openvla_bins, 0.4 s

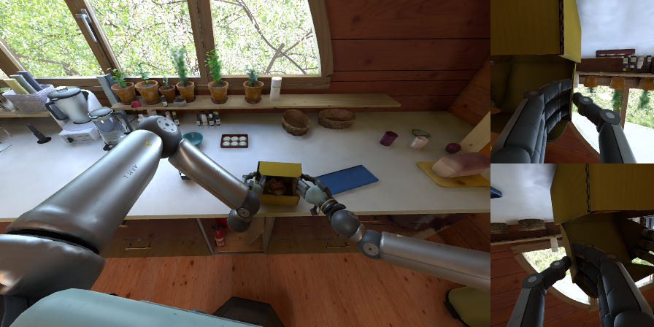R 231 57 694, -31 -53 79, -95 21 -23, 0, tips 0 -9 145, 23 7 146, 0 6 147, -23 7 146. L 45 51 706, 27 -52 81, -96 -25 16, 0, tips 0 8 146, 23 -9 147, 0 -8 147, -23 -7 147. Base. Head 9 45. Camera 666, 0 -71 -71

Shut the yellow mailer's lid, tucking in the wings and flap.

127 127 128 126 129 135 0 128 128 128 128 128 128 128 128 128 128 128 128 131 127 128 124 124 120 0 128 126 126 128 129 127 128 129 127 128 130 127 128 128 128 128 128
